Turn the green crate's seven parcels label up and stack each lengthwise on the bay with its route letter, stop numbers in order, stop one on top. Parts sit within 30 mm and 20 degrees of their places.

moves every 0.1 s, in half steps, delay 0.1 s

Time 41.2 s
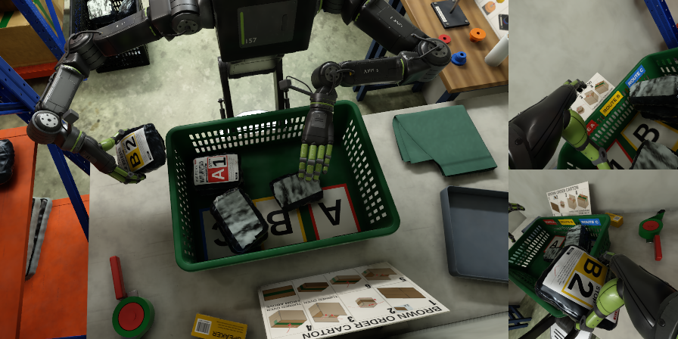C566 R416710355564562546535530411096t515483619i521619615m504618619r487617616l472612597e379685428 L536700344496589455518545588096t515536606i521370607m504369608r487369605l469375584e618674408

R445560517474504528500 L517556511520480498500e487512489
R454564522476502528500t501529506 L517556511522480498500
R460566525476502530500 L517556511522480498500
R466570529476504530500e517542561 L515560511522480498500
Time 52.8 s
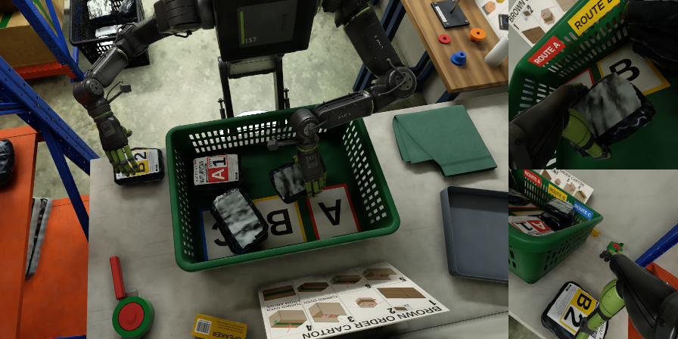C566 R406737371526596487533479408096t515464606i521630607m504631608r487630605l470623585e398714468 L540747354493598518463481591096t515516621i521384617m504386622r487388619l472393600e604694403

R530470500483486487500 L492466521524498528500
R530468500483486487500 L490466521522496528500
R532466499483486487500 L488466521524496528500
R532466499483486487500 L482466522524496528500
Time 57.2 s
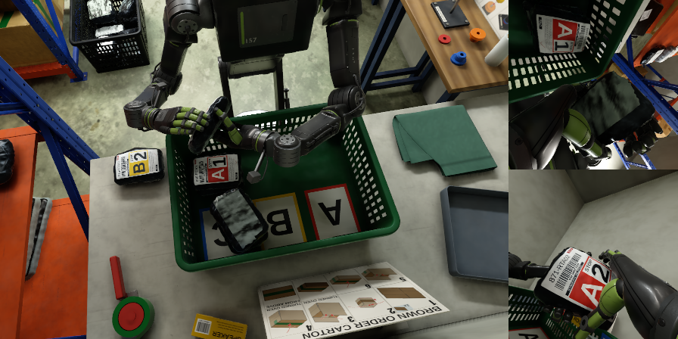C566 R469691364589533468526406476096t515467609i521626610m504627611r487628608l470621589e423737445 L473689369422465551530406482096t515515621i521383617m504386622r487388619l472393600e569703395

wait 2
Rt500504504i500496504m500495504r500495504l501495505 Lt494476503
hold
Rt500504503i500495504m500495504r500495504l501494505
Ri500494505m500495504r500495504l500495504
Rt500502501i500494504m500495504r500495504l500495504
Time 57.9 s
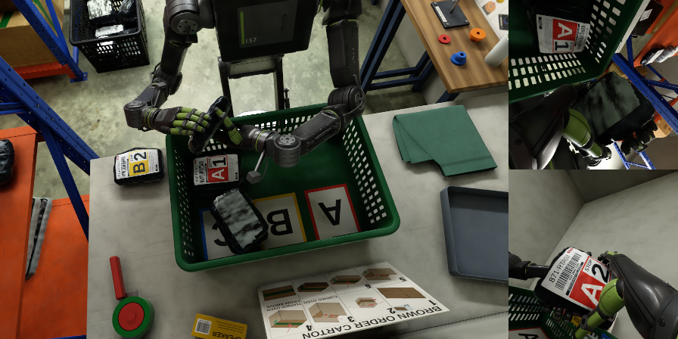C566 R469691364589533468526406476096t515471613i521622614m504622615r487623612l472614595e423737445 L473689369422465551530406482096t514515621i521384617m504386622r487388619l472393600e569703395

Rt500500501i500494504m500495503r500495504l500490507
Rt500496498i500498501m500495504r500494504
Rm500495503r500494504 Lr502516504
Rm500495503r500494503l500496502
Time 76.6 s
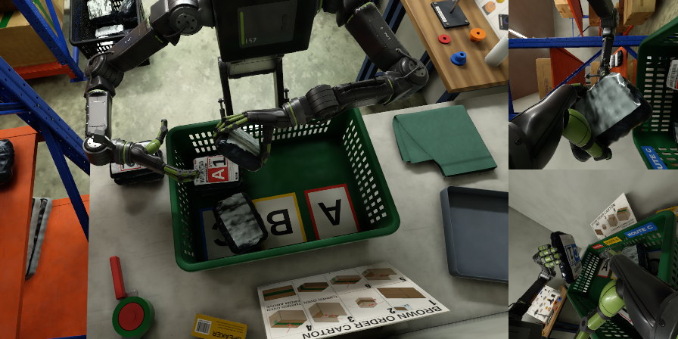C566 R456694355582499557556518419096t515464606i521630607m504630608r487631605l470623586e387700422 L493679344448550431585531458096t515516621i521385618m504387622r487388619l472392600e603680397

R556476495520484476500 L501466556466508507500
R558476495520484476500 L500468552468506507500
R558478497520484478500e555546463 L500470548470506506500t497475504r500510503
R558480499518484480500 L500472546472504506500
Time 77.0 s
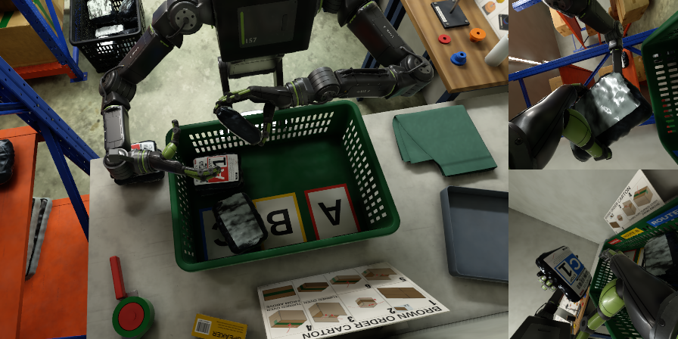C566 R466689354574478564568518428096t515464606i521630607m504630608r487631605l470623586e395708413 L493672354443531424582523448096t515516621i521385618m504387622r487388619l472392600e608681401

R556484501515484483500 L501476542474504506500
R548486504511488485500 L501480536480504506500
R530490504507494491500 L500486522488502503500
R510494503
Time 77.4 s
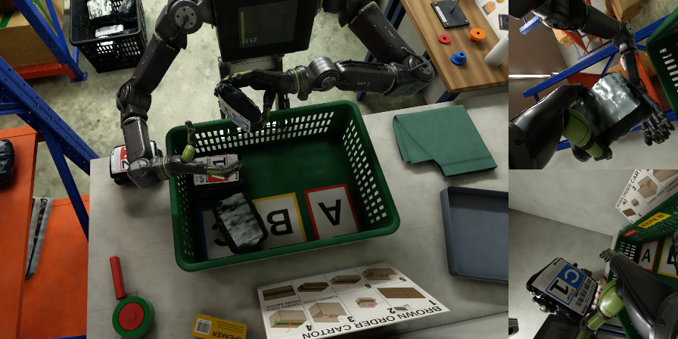C566 R479684354561460569578516440096t515464606i521630607m504630608r487631605l470623586e406716407 L493666363439513422579516441096t516516621i521385618m504387622r487389619l472392600e610684404

R500498504500500500500
L500498504t495476504i500513505r501511503
R502496504t500504504i500496504m500496504r500495503l501498502
R513484515498498504500i500497502m500498501
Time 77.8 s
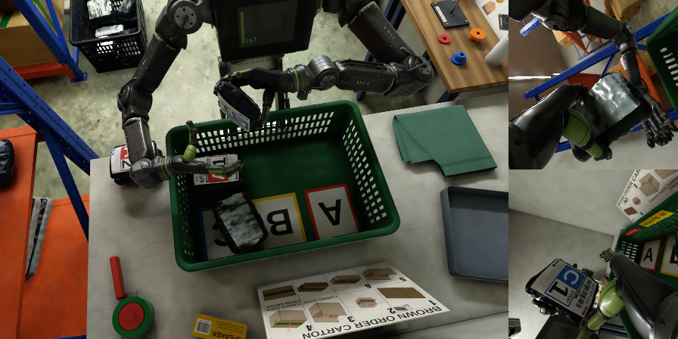C566 R479684354560459569579515440096t515464606i521630607m504630608r487631605l470623586e407716407 L492666363439513422579515441096t515516621i521385618m505387622r488389619l472392600e610685404

R522470528499496508500t500502503i500496503m500496503
R527466534497496510500t500503502i500497502m500498501
R529466534497498510500t500510506i499493504m500496502l499503497
R529472532499498508500t500501500i500501500m501500500
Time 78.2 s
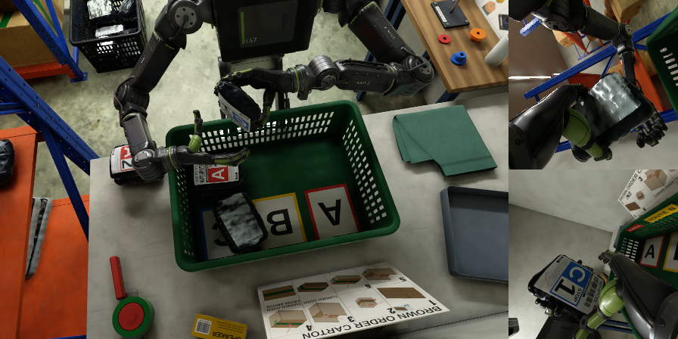C566 R483679359561464571579519442096t515469611i521624611m504626611r487626608l471619590e405714407 L493666363439513422579515441096t515516620i521385618m505387622r488389620l472392600e610685404

R527476530498498506500t500504502i500499501m500499501
R524480526t500495497i500503498m500501500
R522484522i500501499
R520488522
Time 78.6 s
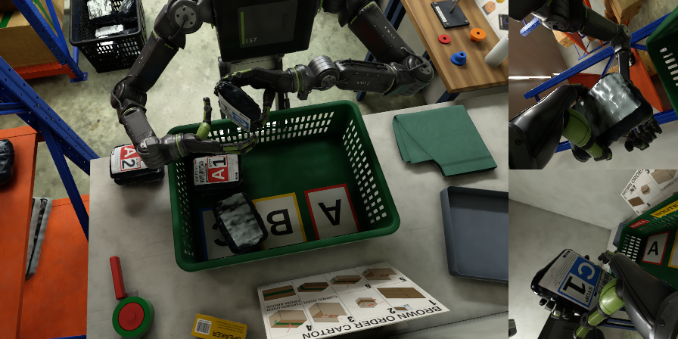C566 R488674365561467572579521442096t515471612i521624611m504625612r487626608l470622587e403713406 L493666363439513422579515441096t515516620i521385618m505387622r488389620l472392600e610685404

R518490519
R511492511
hold
R502498504
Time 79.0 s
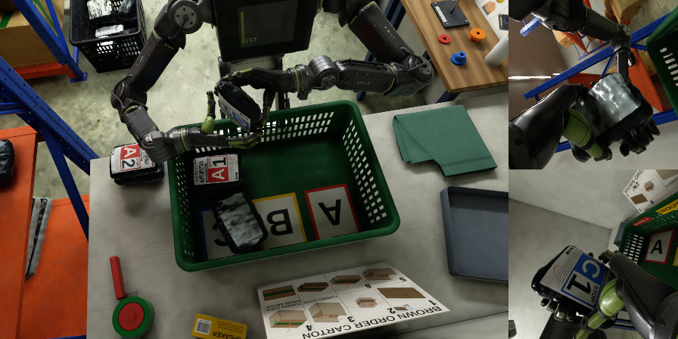C566 R491673367561467572579521442096t515468610i521625611m504626612r487626608l470622587e403713407 L493666363439513422579515441096t515516620i521385618m505387622r488389620l472392600e610685404

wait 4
R502498504
hold
Lt494476504i500512504r500511503
hold
hold
Rt501504503i500497503m500496504r500497503l501495505
hold
Ri500496504m500495504r500496504l501496504
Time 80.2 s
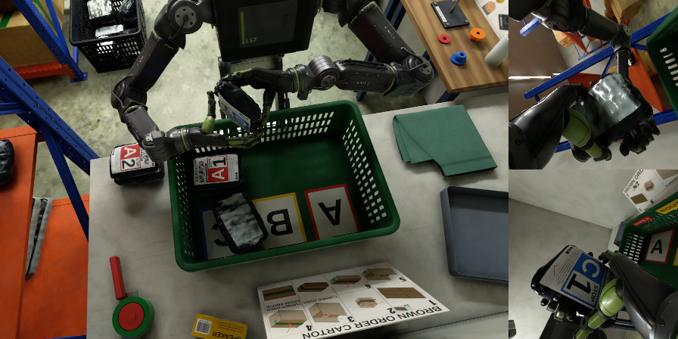C566 R491673368561467572579521442096t515469611i521624611m504625613r487625609l471621589e403713407 L493666363439513422579515441096t514517620i522386618m505387622r488389620l472392600e610685404

Rt500502502i500495504m500495504r500496504l501497503
Ri500494504m500495504r500495504l500496503
Rt500499500i500498501m500495504r500494504l500496504
Rt500495497m500494504r500494504l500496504
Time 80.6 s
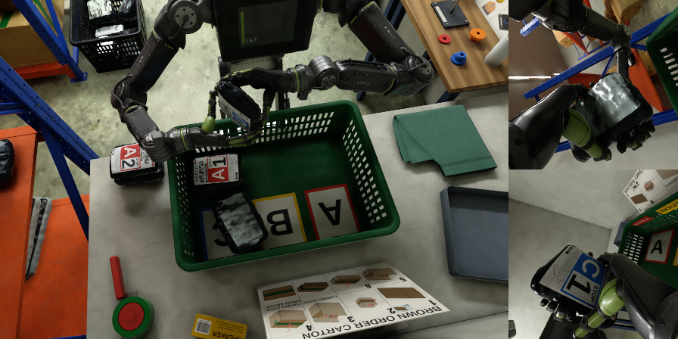C566 R491673368561467571579521442096t515473614i521620616m504619619r487620614l472615594e403713407 L493666363439513422579516441096t514517620i522386618m505387622r488389620l472392600e610685404

Rt500504502i500495502m500497500r500494504l500496503
Rt500515507i500489505m500494500r500496501
Rt501527510i500484506m500491500r500494502 Lt496476504r500512503
Rt501526508i500484505m500491501r500494502
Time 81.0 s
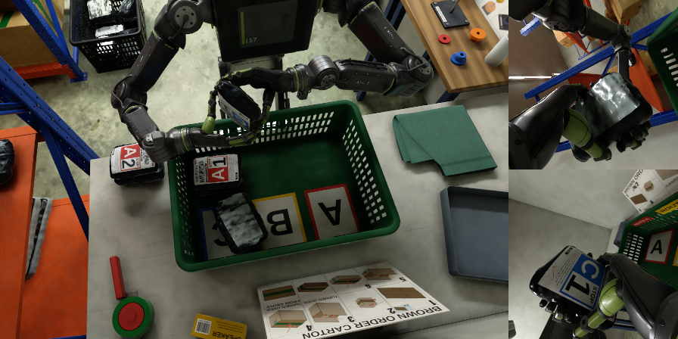C566 R491673367562467571579521442096t515477617i521616617m504615620r487615617l473608600e403713407 L492666363439513422579516441096t514516620i521385618m505387622r487389620l472392600e610685404

Rt501523506i500482506m500490503r500496501l499500500
Rt500524505i500482506m500489503r501496502l499499501
Ri500481507m500489504
Rt500524504m500489503
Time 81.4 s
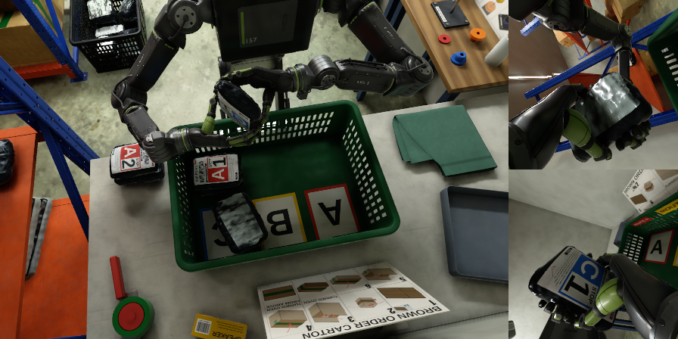C566 R491673367562467571579521442096t516484621i521614619m504613621r487613618l472606601e403713407 L492666363439513422579516441096t515516620i521385618m504387622r487389620l472392600e610685404

Rr500494502
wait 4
Lt495477504i501512504
Rt499523504i499480506l501499500
hold
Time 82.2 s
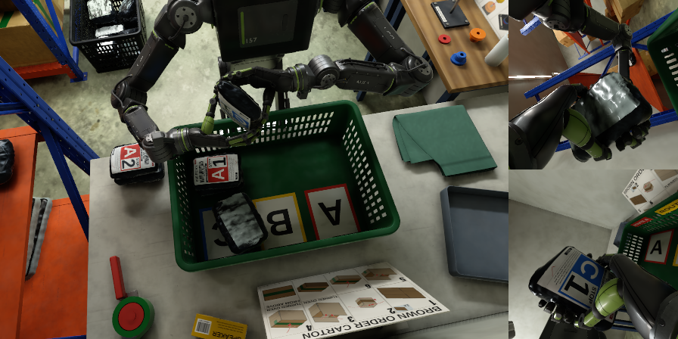C566 R491673367562467571578521442096t516485621i521615619m504613621r487613618l472606601e403713407 L493666363439513422579516441096t515516620i521385618m504387622r487389620l472392600e610685404

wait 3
Rt498523504 Lt494478504r501513504
hold
hold
Lt497489502i501506502m500506501r500506502
Lt500499500i500499500m499500500r500500499
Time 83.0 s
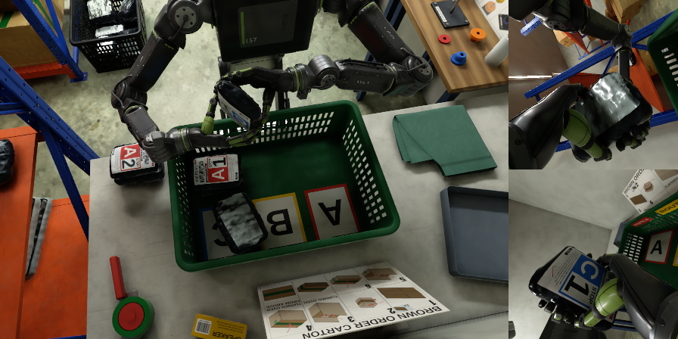C566 R491673367562467571579521442096t515485621i520615619m504613621r487613618l473605601e403713407 L492666363439513422579516441096t515516620i521385618m504387622r487389620l472392600e610685404

Lt500502499i500498499m500498499r500498498l500498498
Lt501505497i500497497m500496497r500497497l500496497
Lt502510494i500491492m500489491r500485489l499486488
Lt499515490i500488490m500489490r500486489
Lt497511492i500490492m500491492r501491493l499492492
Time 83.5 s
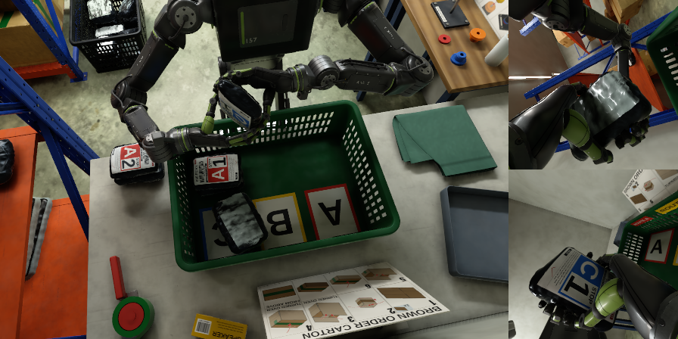C566 R491673368561467571579522442096t515484621i520614619m503613622r487612618l473605601e403713407 L493666363439513422579516441096t517522617i521379613m504381618r487382615l472387596e610685404

Rt499523504i501481506m501490502l499500501 Lt498505495i500497498m500496497r500497497l499496496
Li500503503m500499500
hold
hold
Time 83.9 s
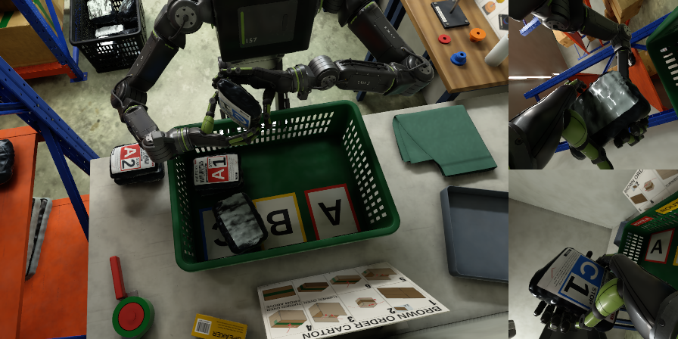C566 R491673368561467572579521442096t514484621i521614620m504613622r487612618l472606601e403713407 L493666363439513422579516441096t514533609i521371607m504372610r487372607l470377586e610684404

hold
hold
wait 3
R496498498 L509496513
R487502487 L525492532
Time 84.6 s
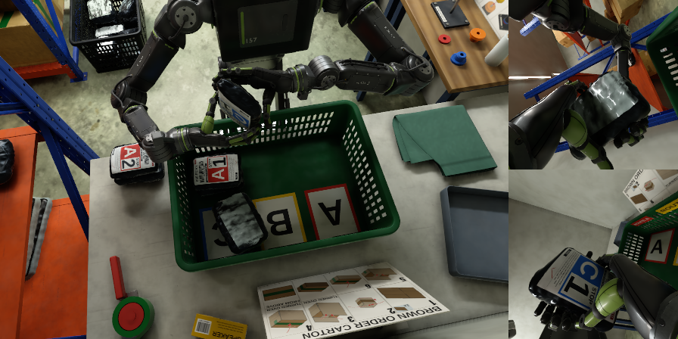C566 R491673368561467572579521442096t514484621i521614620m504613622r487612618l472606601e403713407 L493666363439513422579515441096t515533609i521374609m504373611r487372607l470378587e610684404

R476502476498502504500i499481505l500498501 L539486539502500500500
R465500469493504509500e487476487 L551480534506498498500
R457496469485508515500e477464488 L560484517511496493500
R454492472480510520500e471458492 L564494495515492491500
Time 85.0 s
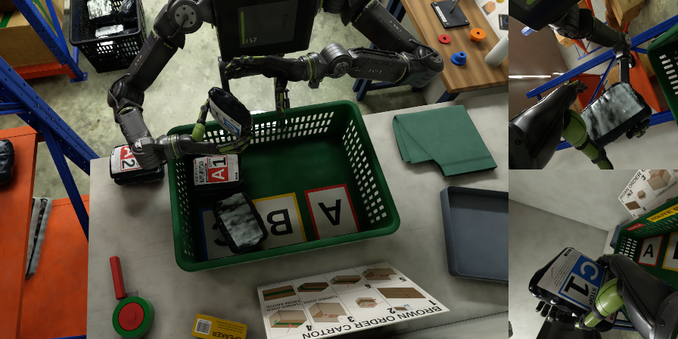C566 R485674361564472571577523440096t514484621i520613619m504613622r487612619l472605602e402711406 L502663370440516422580516442096t515533609i521374609m504373611r487372607l470378587e617682409

R452490476478512524500 L569506480519488490500
R454490478476514526500 L570518476519486490500
R454492480476514526500 L572530476519484488500
R456496482478514526500 L568538476521482488500
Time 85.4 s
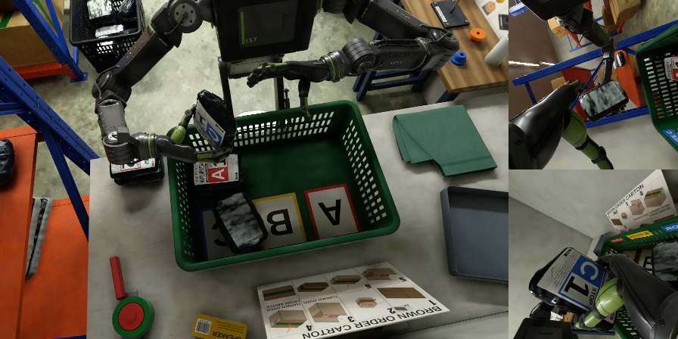C566 R475674355574496567566525429096t514484621i520613619m504613622r487612619l472605602e395701405 L517667365449531420586517452096t515533609i521374609m504373611r487372607l470378587e627676419

R454498482478514528500 L562544473521482490500e523492534
R450502480478514528500 L556550469519482490500
R446508478478514528500 L545554462519482490500
R444514477480514528500 L532558455521482492500
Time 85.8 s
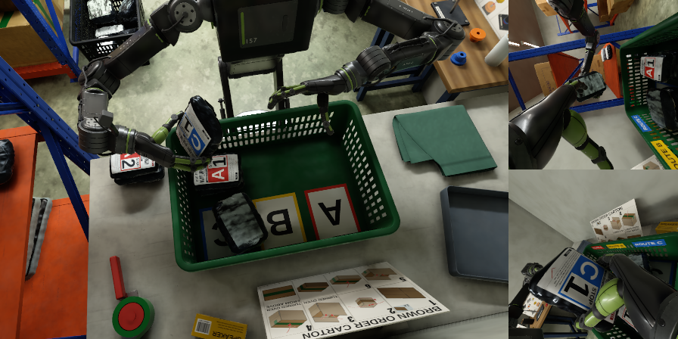C566 R464676350579523557552525418096t514484621i520613619m503613622r487612619l472605602e389692407 L531678359463547420593517467096t515533609i521374609m504373611r487372607l470378587e631675427

R442522475480512528500t500523504i500482505m501491501l500498501 L518558450523482492500
R436528473480512530500 L508558445521480492500
R430536474483512532500 L497556442520480494500
R428544474483510532500 L487554443520482496500
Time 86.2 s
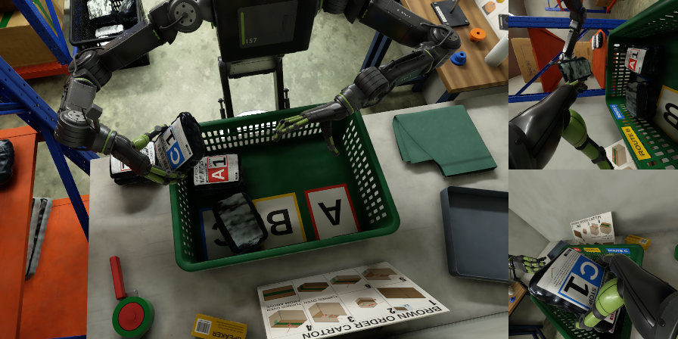C566 R450684343576548545539522410096t515484621i520613619m504612621r487612619l472605602e385686410 L534692347477562425597516483096t515533609i521374609m504373611r487372607l470378587e629676422

R428552474483510532500 L479554444520482496500
R428556474485508531500e489480517 L475554442520482496500
R426562476485508531500 L471552442520480496500
R430566476486506529500 L465550445520480496500
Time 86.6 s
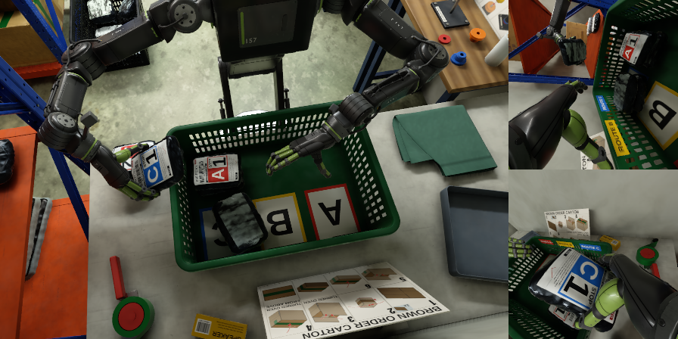C566 R433697336565569533528519406096t515484621i520613619m504612621r487612619l472605602e382681414 L530704333488574433599515499096t515533609i521374609m504373611r487372607l470378587e620679411

R432570480486504529500 L462550449520480498500
R436572483486504527500 L458548451520478498500
R439574485486504527500 L456546455520478498500
R441578487488502529500 L453542460518478499500
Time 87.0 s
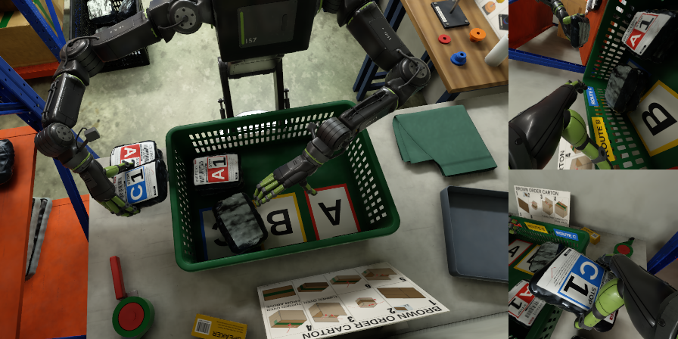C566 R418714330550584523521514403096t515484621i520613619m504612621r487612619l472605602e381680417 L522716322500584445598512517096t515533609i521374609m504373611r487372607l470378587e606682400

R447582490488502527500t498522504 L453540464518478499500
R455584494486500527500 L451536468518478501500
R464584497486498527500 L448532476518478501500
R474582500488498523500 L446528482518478499500e415496473
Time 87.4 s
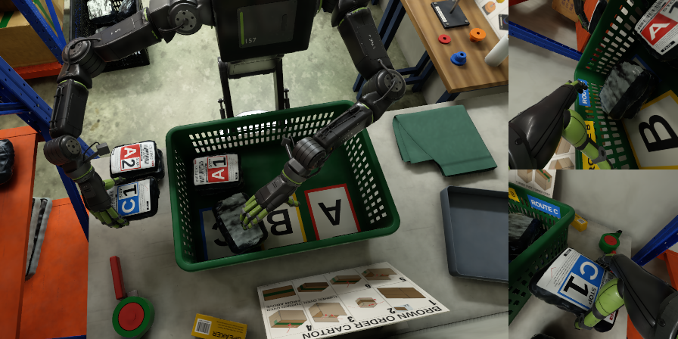C566 R406734327531594514518509402096t515483621i521613620m504612621r487612619l472605602e380683420 L511726314508591459593507535096t515533609i521374609m504373611r487372607l470378587e589684391

R484578503490498521500 L447522488518478499500e416492477
R490568505490498519500t497522504l500497502 L448514496516480499500e420492482
R495558506491498515500 L450506504514484499500e431486488
R497552508491498513500 L451500510512486499500e437474489
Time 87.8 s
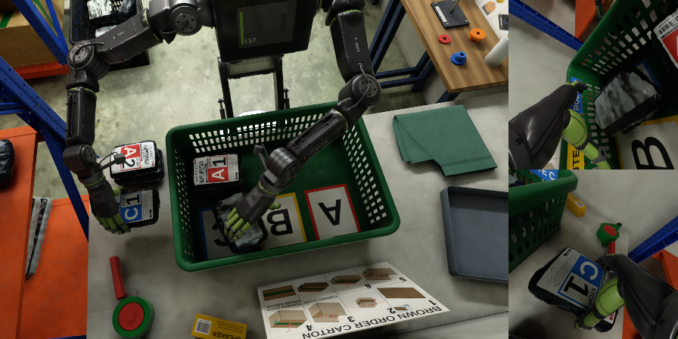C566 R401751327517598507519504402096t515483621i521613620m504612621r487612619l472604602e381688421 L500731312515595474587500549096t515533609i521374609m504373611r487372607l470378587e572683387

R501538508495498508500 L463496511508490499500e449476490
R502514506 L483494507504494500500
L498496504500498500500
hold
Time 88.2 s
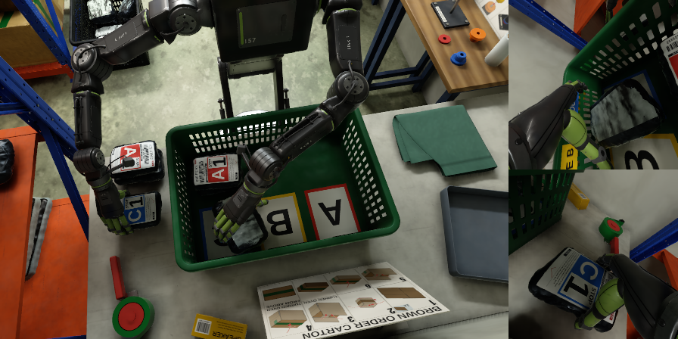C566 R401759328512599504520502402096t515483620i521613620m504612621r487612619l472604602e382691423 L493731313517597480583497555096t515533609i521374609m504373611r487372607l470378587e563679385

R502494502
R502502502 L502498504
R504516502
R506524502
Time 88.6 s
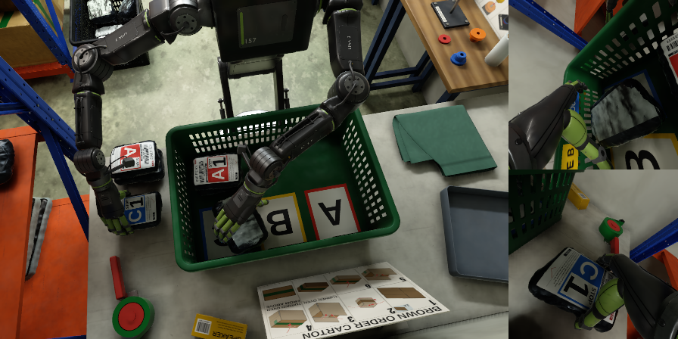C566 R401759328512599504520502402096t515483620i521613620m504612621r487612619l472604602e382691422 L493731313517596479584497555096t515533609i521374609m504373611r487372607l470378587e563679385

R506524502
R506520502
R504516502
R502514502
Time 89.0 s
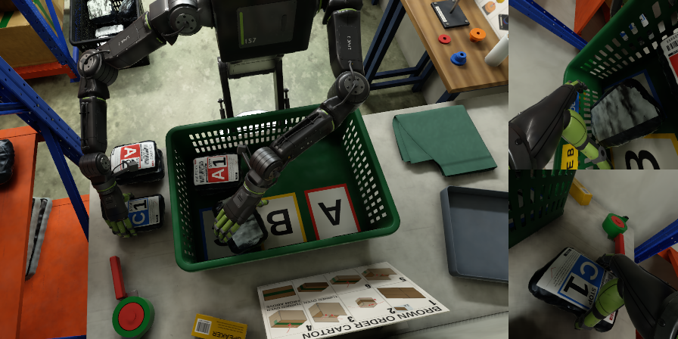C566 R402766328512599505520502402096t515483620i521613620m504612621r487612619l472604602e384696422 L493731313517596479584497555096t515533609i521374609m504373611r487372607l470378587e563679385

R502512504
R500508504
R500508506
hold
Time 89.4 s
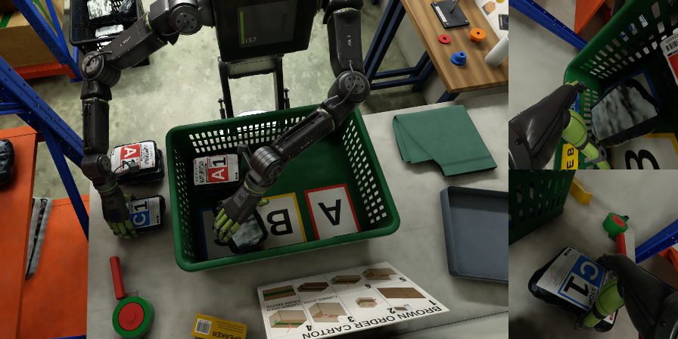C566 R402767327512599503519501402096t515483620i521613620m504612621r487612619l472604602e385697421 L493731314517596479584497555096t515533609i521374609m504373611r487372607l470378587e563679385

hold
Rt498512503i500492503m500496501r500498501l500499501
Rt500501500i499500500m499500500r499500500l499500500
Rt500498499i500502499m500502499r500502499l500502499
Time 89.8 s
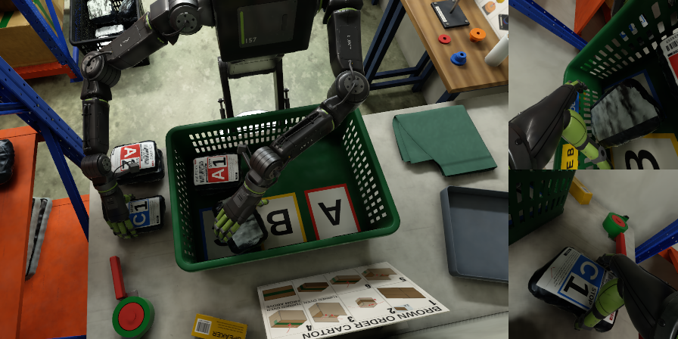C566 R402767327512599503519501402096t515483620i521613619m504612621r487612619l472605602e385698421 L493731314517596479584497555096t515533609i521374609m504373611r487372607l470378587e563679385

Rt500496497i500504497m500504497r500504497l500503498
Rt499492495i500509493m500506495r500511492l499513490
Rt499485488i500513489m500511492r501509493l498517485
Rt498490492i500507494r501508494l498513488
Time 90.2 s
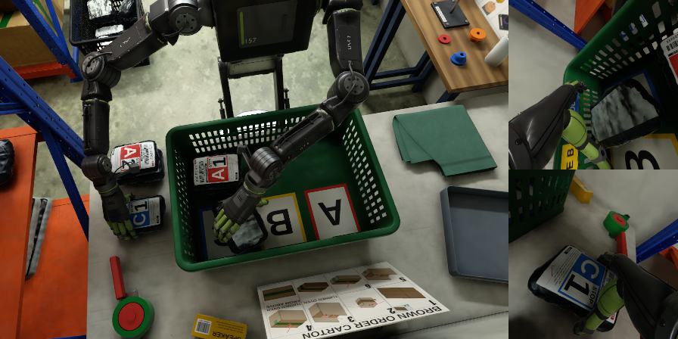C566 R402768327512599504520502402096t515475616i521621614m504618617r487620613l472613596e385698421 L493731313517596480584497555096t515533609i521374609m504373611r487372607l470378587e563679385

Rt500496496i500502499m500506496r500505496l499505494
hold
hold
Rl500500501
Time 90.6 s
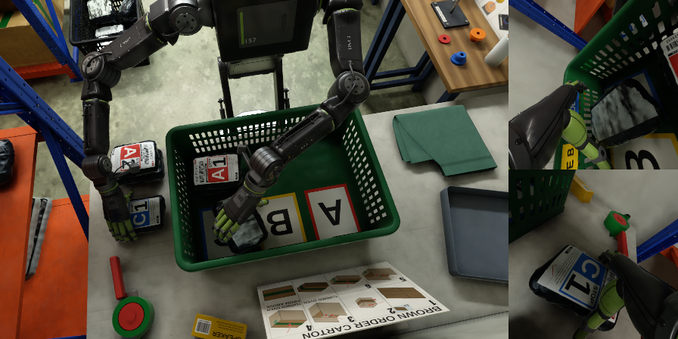C566 R402768328512599504520502402096t515468610i521626611m504626612r487626608l470621587e385698421 L493731313517596479584497555096t515533609i521374609m504373611r487372607l470378587e563679385

Rl500499502
Rl500500501
Rl500501499
Rl500501499
hold
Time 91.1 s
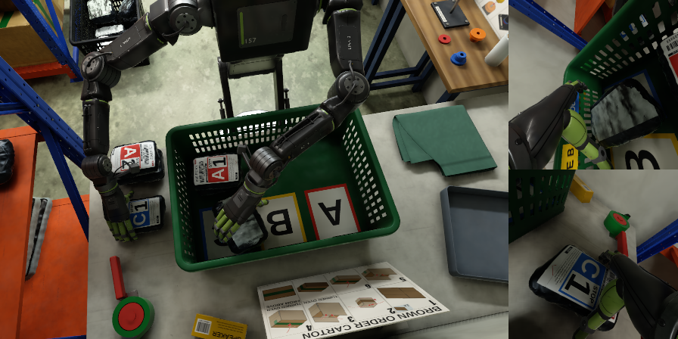C566 R402768328512599504520502402096t515468610i521626611m504626612r487626608l471622588e385698421 L493731313517596479584497555096t515533609i521374609m504373611r487372607l470378587e563679385

R502488502 L502510502500502500500
R502472502 L504532500500508500500
R502454502 L506546500500510500500
R502444502 L506548500498508500500
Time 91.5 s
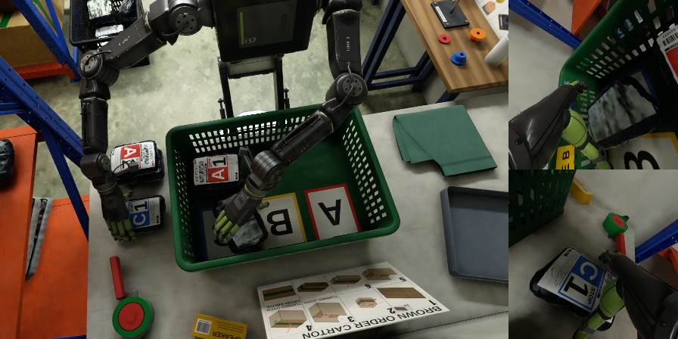C566 R402766328512599504520502402096t515468610i521625611m504626612r487626608l470622587e385696422 L493734313517596479585497552096t515533609i521374609m504373611r487372607l470378587e562681386

R502440504 L504542502
R502442504 L502538504500502500500
R502446504e488464499 L502534504500502500500
R502452502 L500528504
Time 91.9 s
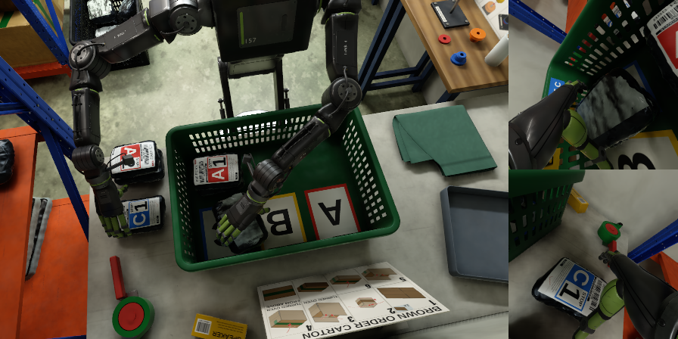C566 R402753328512599504519502402096t515468610i521625611m504626612r487626608l470622587e381689423 L494745313516596478587497549096t515533609i521374609m504373611r487372607l470378587e561686387

R500462502 L502518504
L502506504
hold
hold
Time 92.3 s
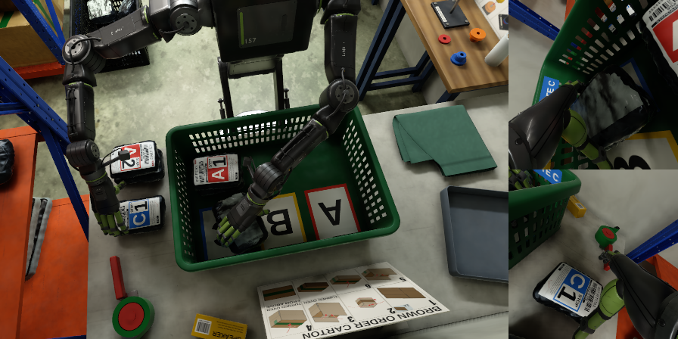C566 R402747328512599504520502402096t515468610i521625611m504626612r487626608l470622587e380683423 L494749313516596478587497549096t515533609i521374609m504373611r487372607l470378587e560689388

hold
Lt500496504i500504503m500505504r500504504l501505505
hold
Lt500496503i500498499m500505504r500505504l501505505
Lt501498502i500497498m500505504r500505504l500506505
